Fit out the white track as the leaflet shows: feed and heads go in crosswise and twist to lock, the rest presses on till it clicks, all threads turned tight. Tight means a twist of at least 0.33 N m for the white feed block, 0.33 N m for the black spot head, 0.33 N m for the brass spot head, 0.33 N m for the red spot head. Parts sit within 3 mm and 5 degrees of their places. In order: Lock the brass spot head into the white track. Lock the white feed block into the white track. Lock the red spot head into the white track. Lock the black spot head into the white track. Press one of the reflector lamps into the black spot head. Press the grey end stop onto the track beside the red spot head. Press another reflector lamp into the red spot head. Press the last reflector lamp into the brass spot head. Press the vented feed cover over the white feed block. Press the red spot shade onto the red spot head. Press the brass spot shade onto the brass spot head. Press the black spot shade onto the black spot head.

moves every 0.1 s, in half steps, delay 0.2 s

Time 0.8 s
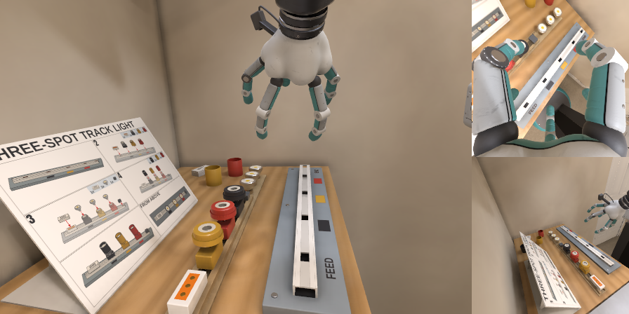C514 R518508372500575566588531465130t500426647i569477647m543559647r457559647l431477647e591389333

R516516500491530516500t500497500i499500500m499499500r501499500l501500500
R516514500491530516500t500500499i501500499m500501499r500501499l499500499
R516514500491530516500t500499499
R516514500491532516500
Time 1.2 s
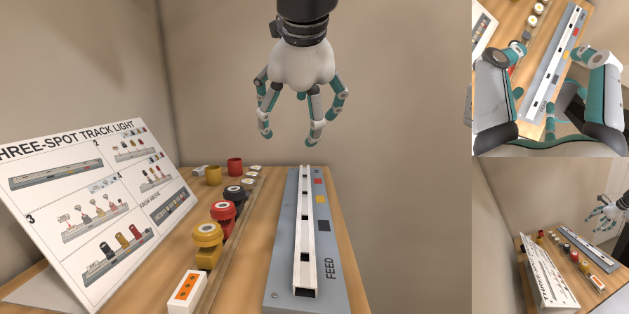C514 R521512372504580560573538444117t500429648i561480647m538552647r462552647l439480647e590389334

R514514499491532516500m501501500r499501500
R513512498492532515500
R514512499492532515500
R513512501494532516500
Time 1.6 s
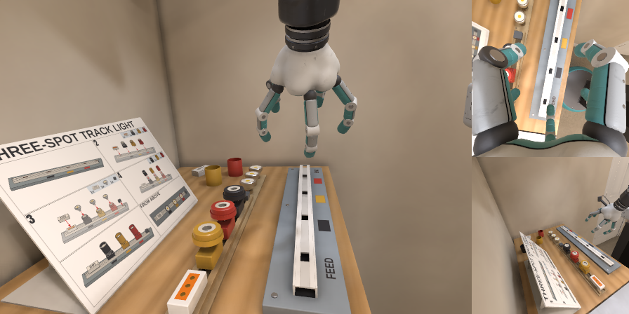C514 R524515372508584553552542426125t500430647i567479646m541557646r459557646l433479646e590389334

R511512499495532514500
R513512498494532513500
R511512497494532513500
R511510499494532513500
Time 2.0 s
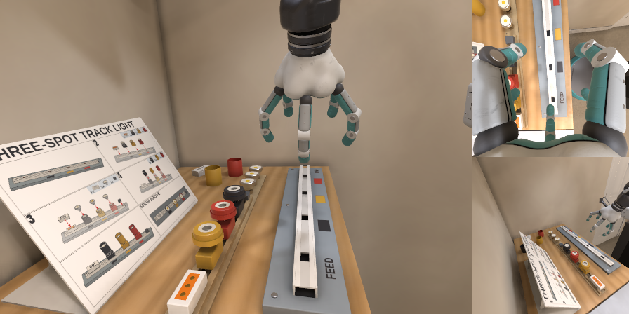C514 R527519371511588546524542413125t500430647i567479646m541557647r459557647l433479646e589389335

R511510499494532513500
R510510498494532513500
R508510497497534513500
R508508499497534513500
